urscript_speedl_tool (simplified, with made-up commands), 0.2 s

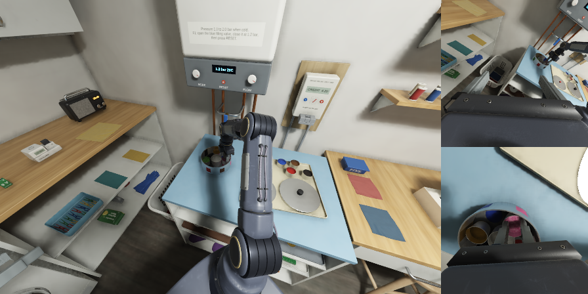R 35 651 631, 0 100 0, 37 0 -93, 24. L -453 400 82, 14 41 90, 93 -35 1, 110. Base. Head -41 41. Camera 1488, 0 66 75, 100 0 0

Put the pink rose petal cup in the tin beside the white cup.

right: speedl(in_tool([-0.001, -0.002, 0.039, 0.00, 0.00, 0.00]), a=5)
right: rq_move(190)
left: speedl(in_tool([0.000, 0.000, 0.000, 0.00, 0.00, 0.00]), a=5)
left: rq_move(0)
set_base([0.000, 0.000, 0.00])
set_head([0.00, 0.00])
